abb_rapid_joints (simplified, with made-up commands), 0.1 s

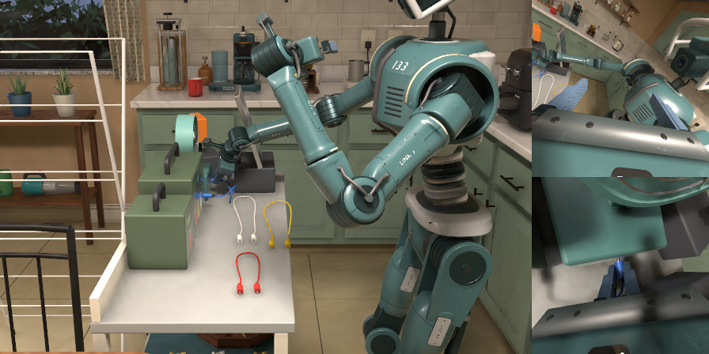R joints 42 45 -50 60 -156 59 16, 585 -517 857, 40 -47 -79, -2 -86 51, 14. L joints 51 34 -10 110 -44 88 -9, 331 121 1336, -37 -92 -13, -88 30 38, 110. Torso joints 488. Base. Camera 423 1393 1494, 0 -95 -31, -100 0 0
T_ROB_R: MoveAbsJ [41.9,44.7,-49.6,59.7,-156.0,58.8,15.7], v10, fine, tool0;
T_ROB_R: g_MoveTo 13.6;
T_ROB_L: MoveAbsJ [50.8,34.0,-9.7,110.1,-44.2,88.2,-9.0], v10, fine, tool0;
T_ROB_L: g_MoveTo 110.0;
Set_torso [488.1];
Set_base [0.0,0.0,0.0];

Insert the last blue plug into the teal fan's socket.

T_ROB_R: MoveAbsJ [44.6,42.8,-51.3,55.2,-155.4,56.5,14.7], v200, fine, tool0;
T_ROB_R: g_MoveTo 0.0;
T_ROB_L: MoveAbsJ [50.9,33.9,-10.0,109.7,-44.4,88.3,-9.1], v20, fine, tool0;
